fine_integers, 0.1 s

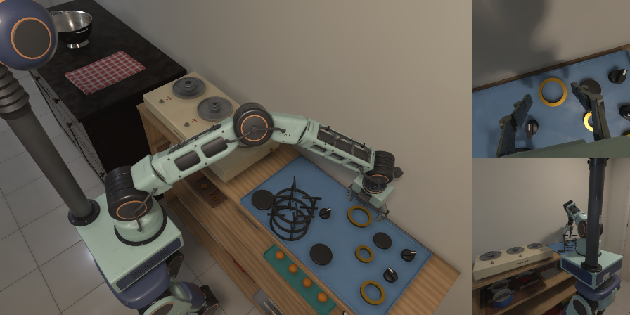R 628 -383 73, 28 0 -96, -1 -100 0, 94. Base. Camera -72 -527 980, 43 49 -76, 75 -66 1
62843,-38333,7341,-31106,85,-4390,9449,0,0,0

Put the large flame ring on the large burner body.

62802,-38243,5141,-31176,68,-4457,9449,-3,-18,0
